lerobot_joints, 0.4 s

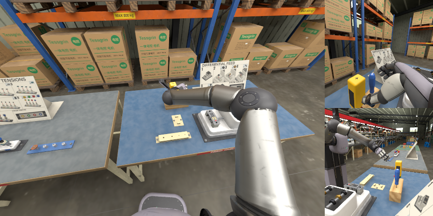R joints 116 14 48 87 -135 -70 169, 678 -59 244, 76 19 -62, 40 -89 22, 66, tips 14 0 105, 18 79 105, 3 78 105, -11 78 102. Torso joints 782. Base. Camera 130 3 654, 67 3 -74, 5 -100 0
{"j1.pos": 115.9, "j2.pos": 14.5, "j3.pos": 47.7, "j4.pos": 87.3, "j5.pos": -135.2, "j6.pos": -70.1, "j7.pos": 169.4, "grip.pos": 82, "thumb_x.pos": 13.8, "thumb_y.pos": -0.2, "thumb_z.pos": 104.5, "index_x.pos": 18.1, "index_y.pos": 79.3, "index_z.pos": 105.1, "middle_x.pos": 3.0, "middle_y.pos": 78.2, "middle_z.pos": 105.2, "ring_x.pos": -10.9, "ring_y.pos": 77.8, "ring_z.pos": 102.1, "t1.pos": 781.9, "forward.pos": 0.0, "left.pos": 0.0, "turn_left.pos": 0.0}

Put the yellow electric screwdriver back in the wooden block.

{"j1.pos": 116.6, "j2.pos": 15.0, "j3.pos": 47.8, "j4.pos": 88.5, "j5.pos": -134.9, "j6.pos": -70.6, "j7.pos": 169.4, "grip.pos": 81, "thumb_x.pos": 13.6, "thumb_y.pos": 0.0, "thumb_z.pos": 104.5, "index_x.pos": 18.1, "index_y.pos": 77.9, "index_z.pos": 105.3, "middle_x.pos": 3.0, "middle_y.pos": 77.3, "middle_z.pos": 105.3, "ring_x.pos": -11.1, "ring_y.pos": 78.5, "ring_z.pos": 101.9, "t1.pos": 781.9, "forward.pos": 0.0, "left.pos": 0.1, "turn_left.pos": 0.0}
